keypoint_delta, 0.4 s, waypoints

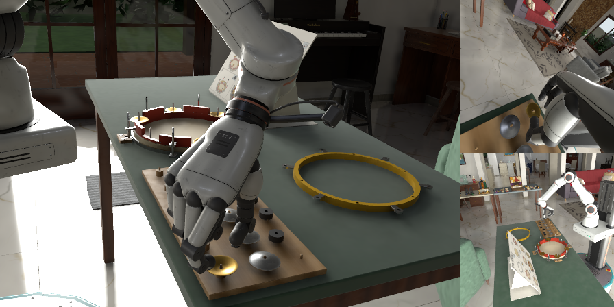R 11 385 547, 0 100 0, -55 1 -83, 29, tips 23 32 155, 23 101 156, 9 62 105, -14 57 94, -30 55 84. Base. Camera 426, 2 38 92, 100 -6 0

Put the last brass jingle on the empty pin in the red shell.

R499520502498499496503499504t500501500i500500500m500500500r500500499l500500500 B500500500
